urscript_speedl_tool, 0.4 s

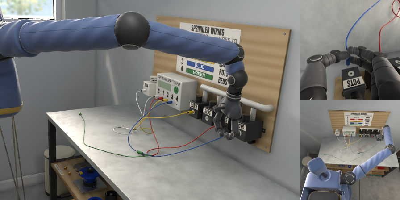R 344 511 1328, -3 98 22, -39 -21 89, 0, tips 0 -13 159, 15 3 160, -15 11 161. Base. Camera 1583, 2 27 96, 100 -6 0

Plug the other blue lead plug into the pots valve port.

speedl(in_tool([-0.052, 0.004, 0.016, 0.00, 0.01, -0.01]), a=5)
rq_move(255)
set_thumb([0.000, -0.016, 0.013])
set_index([0.000, 0.014, 0.010])
set_middle([0.000, 0.014, 0.009])
set_base([0.000, 0.000, 0.000])
